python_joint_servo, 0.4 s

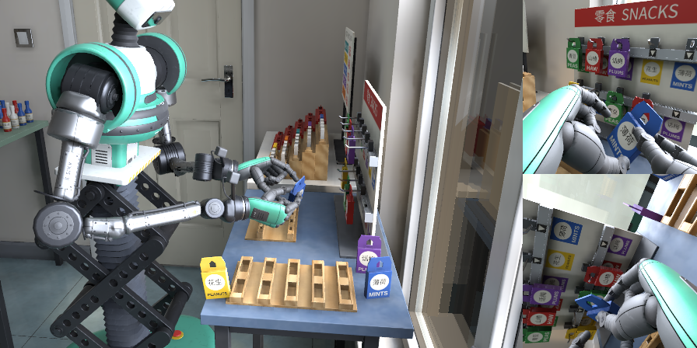R joints -8 28 -21 117 -3 -9 138, 481 -77 132, 50 85 16, 82 -41 -40, 3, tips 15 35 124, 16 60 125, 7 44 63, -10 43 56, -22 41 51. L joints 8 4 -56 110 -71 -74 113, 459 -34 130, 79 -24 -56, -54 -70 -46, 39, tips 15 -9 125, 14 -84 126, 6 -43 74, -10 -40 66, -22 -40 59. Torso joints 255. Base. Camera 528 -1213 583, -11 94 -33, 99 11 0
right.servo_j([-0.141, 0.494, -0.365, 2.045, -0.057, -0.164, 2.406])
right.gripper.move(0.003)
right.move_thumb(0.015, 0.035, 0.124)
right.move_index(0.016, 0.060, 0.125)
right.move_middle(0.007, 0.044, 0.063)
right.move_ring(-0.010, 0.043, 0.056)
right.move_little(-0.022, 0.041, 0.051)
left.servo_j([0.137, 0.073, -0.972, 1.913, -1.234, -1.299, 1.975])
left.gripper.move(0.039)
left.move_thumb(0.015, -0.009, 0.125)
left.move_index(0.014, -0.084, 0.126)
left.move_middle(0.006, -0.043, 0.074)
left.move_ring(-0.010, -0.040, 0.066)
left.move_little(-0.022, -0.040, 0.059)
torso.move(0.255)
base.move(0.000, 0.000, 0.000)

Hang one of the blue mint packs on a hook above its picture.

right.gripper.move(0.000)
right.move_thumb(0.017, 0.048, 0.120)
right.move_index(0.018, 0.046, 0.120)
right.move_middle(0.007, 0.045, 0.063)
right.move_little(-0.021, 0.041, 0.051)
left.servo_j([0.132, 0.003, -0.923, 1.865, -1.179, -1.308, 2.047])
left.gripper.move(0.040)
left.move_index(0.015, -0.084, 0.126)
left.move_middle(0.006, -0.044, 0.073)
left.move_little(-0.021, -0.039, 0.058)
